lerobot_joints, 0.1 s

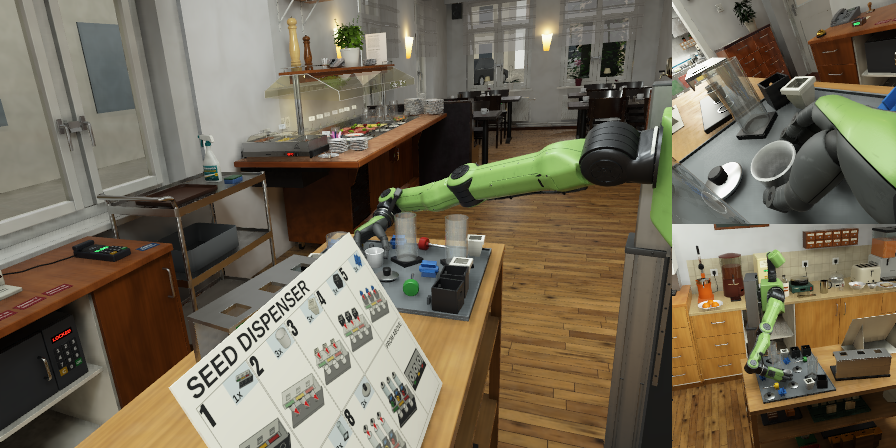R joints 153 113 11 -102 -45, 107 -705 32, 61 57 -56, 68 -73 0, 43, tips 15 16 124, 23 75 125, 6 73 125, -10 40 65. Torso joints 657. Base. Camera 1143 -77 519, -77 -56 -30, -56 82 -8
{"j1.pos": 153.3, "j2.pos": 112.8, "j3.pos": 11.2, "j4.pos": -101.8, "j5.pos": -45.1, "grip.pos": 45, "thumb_x.pos": 15.3, "thumb_y.pos": 15.9, "thumb_z.pos": 124.4, "index_x.pos": 23.3, "index_y.pos": 74.8, "index_z.pos": 125.1, "middle_x.pos": 6.2, "middle_y.pos": 73.5, "middle_z.pos": 125.4, "ring_x.pos": -9.8, "ring_y.pos": 39.8, "ring_z.pos": 65.5, "t1.pos": 656.9, "forward.pos": 0.0, "left.pos": 0.0, "turn_left.pos": 0.0}

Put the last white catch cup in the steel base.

{"j1.pos": 153.3, "j2.pos": 112.8, "j3.pos": 11.1, "j4.pos": -101.8, "j5.pos": -45.1, "grip.pos": 27, "thumb_x.pos": 15.3, "thumb_y.pos": 30.9, "thumb_z.pos": 122.4, "index_x.pos": 23.3, "index_y.pos": 68.8, "index_z.pos": 124.1, "middle_x.pos": 6.2, "middle_y.pos": 68.5, "middle_z.pos": 123.4, "ring_x.pos": -9.8, "ring_y.pos": 39.8, "ring_z.pos": 62.5, "t1.pos": 656.9, "forward.pos": -0.1, "left.pos": 0.0, "turn_left.pos": 0.0}
